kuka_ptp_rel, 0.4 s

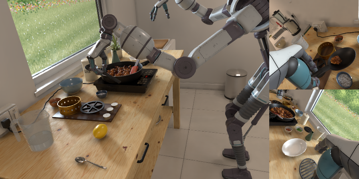R joints 73 57 -21 106 80 -92 -2, 682 -365 1214, 0 -1 -100, 82 57 -1, 119, tips 21 -14 152, 30 130 154, 6 130 155. L joints 70 30 -4 79 0 -109 43, 818 559 1079, -7 -8 -99, -48 -87 10, 13, tips 22 -38 153, 30 -71 155, 6 -72 154. Torso joints 497. Base. Camera 263 1513 1461, 33 -84 -43, -94 -32 -10

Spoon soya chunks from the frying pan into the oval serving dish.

R: PTP_REL {A1 -0.06, A2 0.06, A3 0.06, A4 0.01, A5 0.05, A6 0.03, A7 -0.03}
L: PTP_REL {A1 -0.01, A2 -0.01, A3 -0.01, A4 0.10, A5 -0.02, A6 -0.07, A7 0.01}
L: GRIP(0.0)
SET_base({forward 2.8, left 10.5, turn_left 0.01})
